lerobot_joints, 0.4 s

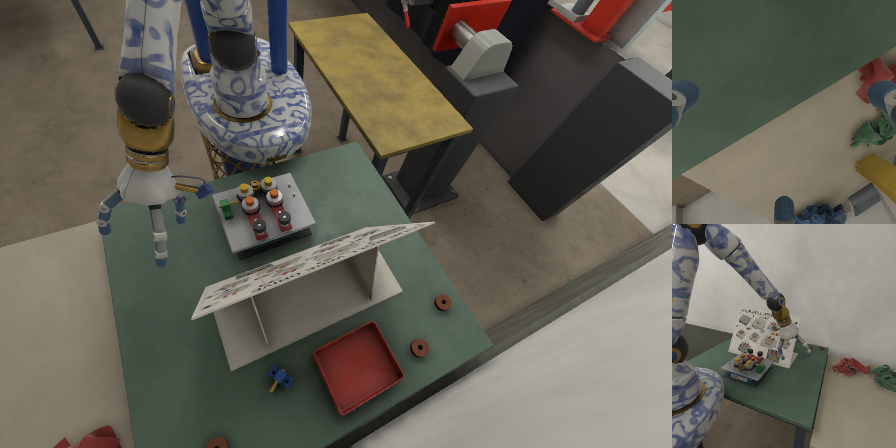R joints 20 13 -14 122 -12 20 30, 439 -282 166, 29 -34 -89, 54 -71 45, 130, tips 0 -73 147, 63 37 147, -63 37 147. Torso joints 575. Base. Camera 823 -149 725, -42 31 -85, 42 90 12
{"j1.pos": 20.2, "j2.pos": 13.2, "j3.pos": -14.0, "j4.pos": 122.4, "j5.pos": -11.7, "j6.pos": 19.5, "j7.pos": 29.6, "grip.pos": 91, "thumb_x.pos": 0.0, "thumb_y.pos": -73.2, "thumb_z.pos": 146.9, "index_x.pos": 62.9, "index_y.pos": 36.6, "index_z.pos": 147.0, "middle_x.pos": -62.8, "middle_y.pos": 36.6, "middle_z.pos": 147.0, "t1.pos": 575.2, "forward.pos": 0.0, "left.pos": 0.0, "turn_left.pos": 0.0}

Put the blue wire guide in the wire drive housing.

{"j1.pos": 40.6, "j2.pos": 13.3, "j3.pos": 4.5, "j4.pos": 122.0, "j5.pos": -7.8, "j6.pos": 12.0, "j7.pos": -10.9, "grip.pos": 92, "thumb_x.pos": 0.0, "thumb_y.pos": -74.0, "thumb_z.pos": 146.9, "index_x.pos": 63.1, "index_y.pos": 36.8, "index_z.pos": 146.9, "middle_x.pos": -63.1, "middle_y.pos": 36.8, "middle_z.pos": 146.9, "t1.pos": 575.2, "forward.pos": 0.0, "left.pos": 0.0, "turn_left.pos": 0.0}
